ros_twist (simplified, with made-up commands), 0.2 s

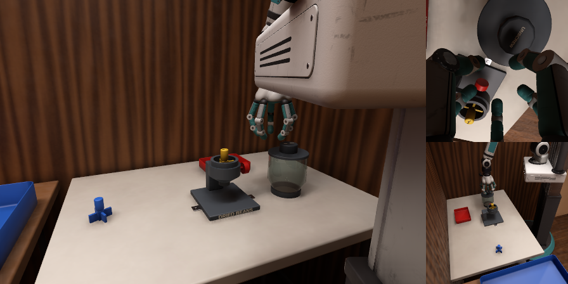R 458 118 198, 0 0 -100, -99 13 0, 61, tips 0 -38 146, 37 -12 146, 23 31 146, -22 31 146, -37 -12 146. Base. Camera -259 276 360, 97 2 -26, 1 -100 -1

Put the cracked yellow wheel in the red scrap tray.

twist: {linear: {x: -0.078, y: 0.211, z: 0.030}, angular: {x: 0.00, y: 0.00, z: 0.00}}
gripper: {position: 0.061}
thumb: {thumb_x: 0.000, thumb_y: 0.000, thumb_z: 0.000}
index: {index_x: 0.000, index_y: 0.000, index_z: 0.000}
middle: {middle_x: 0.000, middle_y: 0.000, middle_z: 0.000}
ring: {ring_x: 0.000, ring_y: 0.000, ring_z: 0.000}
little: {little_x: 0.000, little_y: 0.000, little_z: 0.000}
cmd_vel: {linear: {x: 0.000, y: 0.000}, angular: {z: 0.00}}
